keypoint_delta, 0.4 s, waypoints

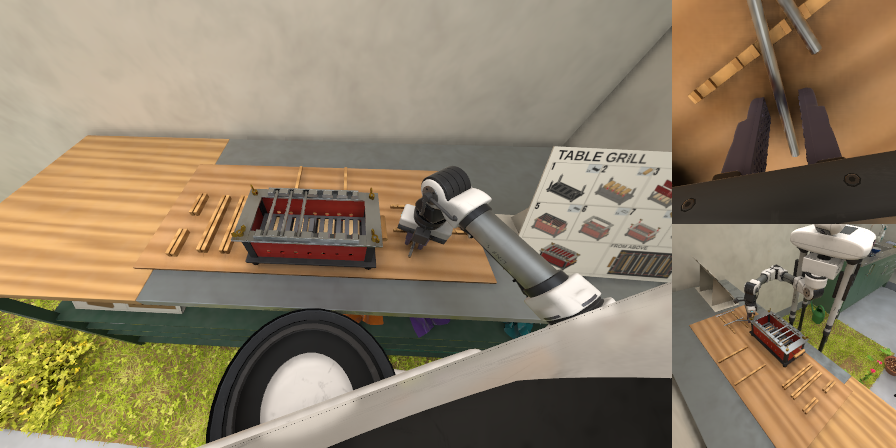R 212 511 326, 5 99 10, 90 0 -43, 24. Base. Head -16 53. Camera 534, 0 80 60, 100 0 0

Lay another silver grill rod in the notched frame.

R500500500522500490478500510 B500500500 E505497
